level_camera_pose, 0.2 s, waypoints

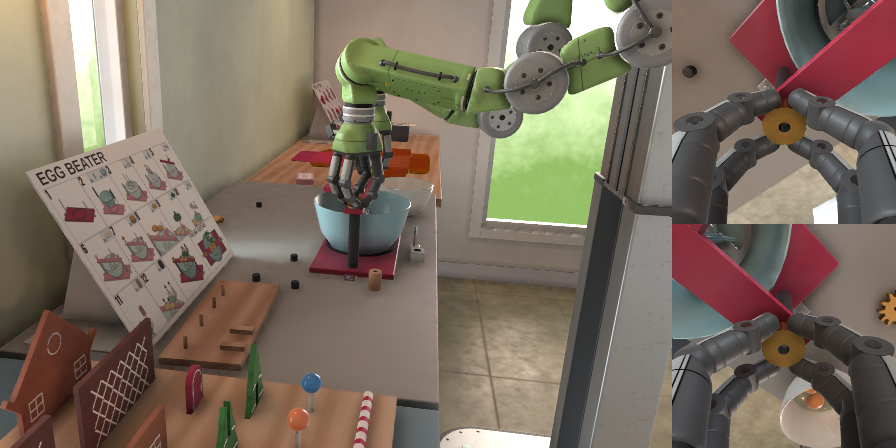R 90 294 1349, 0 100 0, -57 0 82, 5, tips 19 -11 146, 18 11 146, -18 11 146, -18 -11 146. L 47 296 1082, 0 100 0, 80 0 60, 5, tips 19 10 145, 18 -10 146, -18 -10 145, -18 10 146. Base. Camera 1269, 1 31 95, 100 -3 0
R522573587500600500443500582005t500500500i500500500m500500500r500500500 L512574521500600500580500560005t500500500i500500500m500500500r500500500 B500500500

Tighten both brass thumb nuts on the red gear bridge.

R522574587500600500438500578007t500499500i500501500m500501500r500499500 L512574521500600500576500565006t500501500i500499500m500499500r500501500
